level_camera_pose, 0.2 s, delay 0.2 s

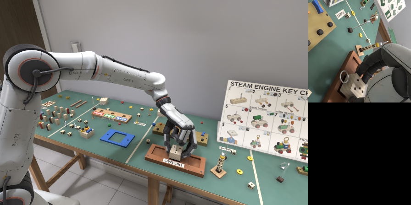R 100 477 504, -14 90 -41, 93 -2 -38, 40, tips 22 36 177, 34 98 177, 9 98 177, -15 61 79, -31 59 72. Camera 530, 1 45 89, 100 -2 0
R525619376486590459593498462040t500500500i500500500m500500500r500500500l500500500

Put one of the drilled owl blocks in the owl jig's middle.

R525620376490592461592494462025t501516496i499494499m499491498r500501499l501500500
